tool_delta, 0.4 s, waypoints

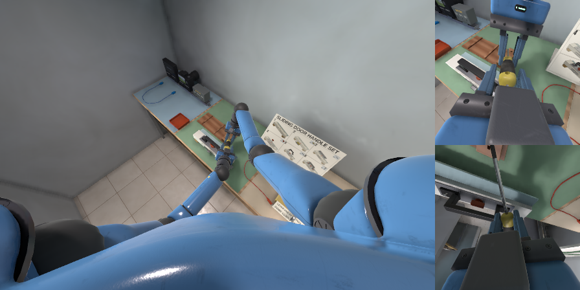R 70 773 493, -26 91 -32, 95 18 -26, 26. L 58 748 436, 17 43 89, 95 17 -27, 47. Base. Camera 1684, 0 86 52, 100 0 0

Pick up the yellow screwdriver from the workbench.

R500500499500500500490 L500500525500500500500 B500500500
